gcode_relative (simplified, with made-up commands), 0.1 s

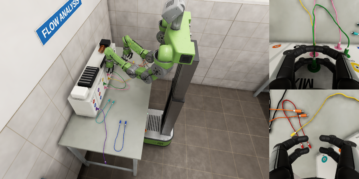R 452 -359 139, 0 0 -100, 58 81 0, 26, tips 18 -21 130, 18 21 131, -18 21 131, -18 -21 130. L 571 -98 174, 6 0 -100, -1 100 0, 0, tips 19 5 131, 18 -5 133, -18 -10 130, -18 11 130. Base. Camera 135 975 1284, 11 -62 -78, -98 -17 0

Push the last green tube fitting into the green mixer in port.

T1 G91 G1 X-1.4 Y-2.4 Z-1.6 A0.0 B0.0 C-1.5 S26.3
T2 G91 G1 X0.5 Y-0.1 Z0.1
